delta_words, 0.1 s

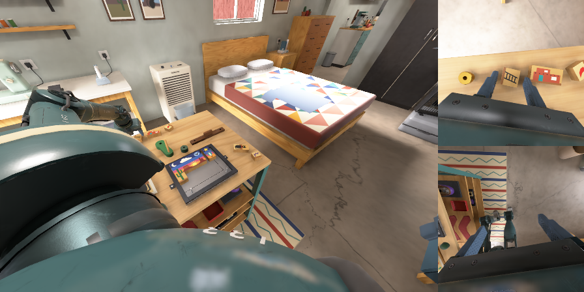R 375 251 33, 0 100 0, 77 0 -64, 110. L -466 523 636, -11 91 40, 96 -1 29, 54. Base. Head 39 44. Camera 570, 0 69 72, 100 0 0

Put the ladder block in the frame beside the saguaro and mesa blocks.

R right 0 L down 18 tipaway 0 B500500500
